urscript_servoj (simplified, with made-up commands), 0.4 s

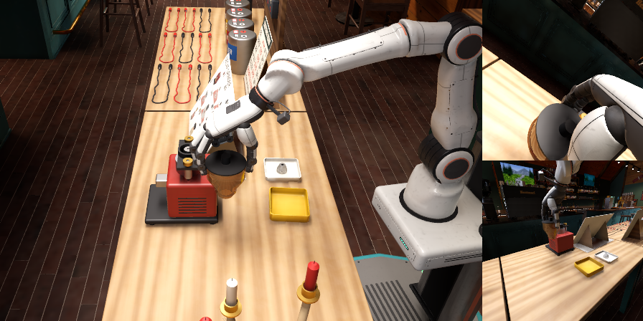R joints 4 6 99 -17 43 -2, 681 -34 1035, 1 -1 -100, 99 -17 1, 93, tips 21 7 177, 34 122 178, 9 121 178, -15 61 79, -31 59 72. Torso joints 429. Base. Camera 884 919 1780, -20 -78 -60, -97 22 4
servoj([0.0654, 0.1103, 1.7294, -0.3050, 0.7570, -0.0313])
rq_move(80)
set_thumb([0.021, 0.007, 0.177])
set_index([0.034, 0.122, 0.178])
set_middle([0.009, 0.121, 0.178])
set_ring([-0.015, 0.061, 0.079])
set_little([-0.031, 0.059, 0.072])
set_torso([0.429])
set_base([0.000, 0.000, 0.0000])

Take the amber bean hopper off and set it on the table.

servoj([0.0215, 0.1457, 1.9130, -0.3386, 0.5126, 0.1736])
rq_move(108)
set_thumb([0.022, 0.040, 0.174])
set_index([0.033, 0.105, 0.177])
set_middle([0.009, 0.105, 0.175])
set_little([-0.030, 0.059, 0.072])
set_base([0.000, 0.000, 0.0001])
